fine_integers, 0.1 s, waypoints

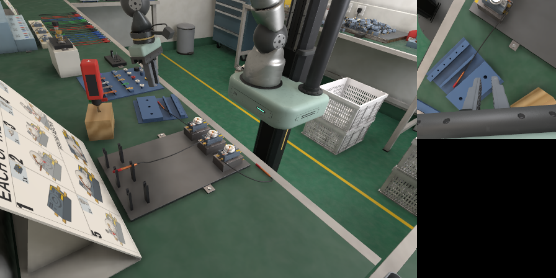R 449 -79 145, -12 15 -98, 79 61 0, 16. Base. Camera 772 632 503, -50 -63 -60, -82 57 8
44926,-7882,14499,-13122,-26577,-1223,1617,0,0,0

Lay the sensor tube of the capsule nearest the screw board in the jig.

44107,-7306,13499,-15138,-25409,-1612,1617,-3,-28,0
